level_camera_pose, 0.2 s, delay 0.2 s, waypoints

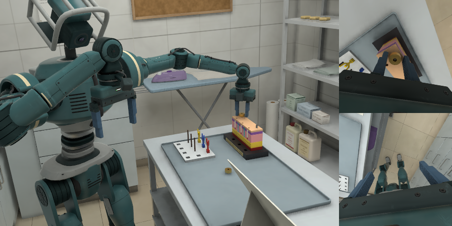R -167 344 898, 0 100 0, -65 0 -76, 110. L 309 580 1576, -1 100 2, 87 2 -49, 36. Base. Camera 1573, -2 33 94, 100 6 0
R458586474500600500435500424110 L577645644499600502587502451036 B500500500

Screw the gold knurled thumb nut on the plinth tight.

L577645644498600502600502497036
